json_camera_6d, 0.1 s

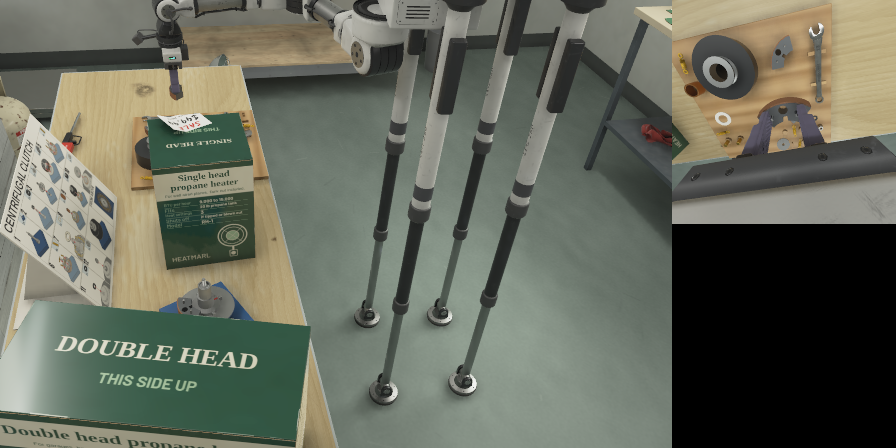R -457 -396 1770, -7 76 64, -27 -63 72, 36. Base. Camera 1035, 6 -77 -64
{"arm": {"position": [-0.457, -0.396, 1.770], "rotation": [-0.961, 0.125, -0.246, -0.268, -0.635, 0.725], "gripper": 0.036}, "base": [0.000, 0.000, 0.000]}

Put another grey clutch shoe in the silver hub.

{"arm": {"position": [-0.446, -0.397, 1.715], "rotation": [-0.978, 0.081, -0.195, -0.201, -0.641, 0.741], "gripper": 0.025}, "base": [0.000, 0.000, 0.000]}
